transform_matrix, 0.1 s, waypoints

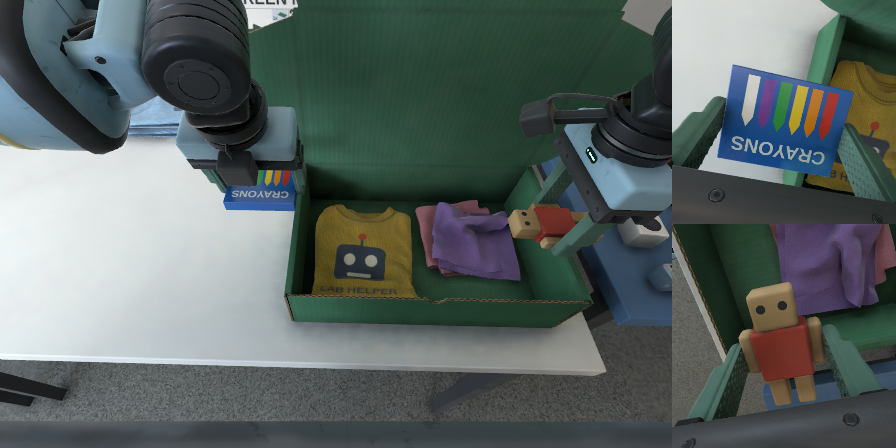R 432 -262 939, 0 1 -100, 100 -3 0, 60. L 494 97 941, 25 0 -97, -2 -100 0, 89. Base. Head 0 54. Camera 201 0 1260, 58 0 -81, 0 -100 0
right matrix: 0.028 1.000 -0.003 0.432 1.000 -0.028 0.009 -0.262 0.008 -0.003 -1.000 0.939; gripper: 0.060
left matrix: 0.967 -0.021 0.254 0.494 -0.021 -1.000 -0.003 0.097 0.255 -0.002 -0.967 0.941; gripper: 0.089
base: 0.000 0.000 0.000
head: 0.001 0.950

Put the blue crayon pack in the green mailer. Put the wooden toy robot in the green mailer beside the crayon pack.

right matrix: 0.028 1.000 -0.003 0.432 1.000 -0.028 0.009 -0.262 0.009 -0.003 -1.000 0.939; gripper: 0.056
left matrix: 0.965 -0.009 0.261 0.495 -0.009 -1.000 -0.001 0.097 0.261 -0.002 -0.965 0.942; gripper: 0.085
base: -0.002 -0.012 0.000
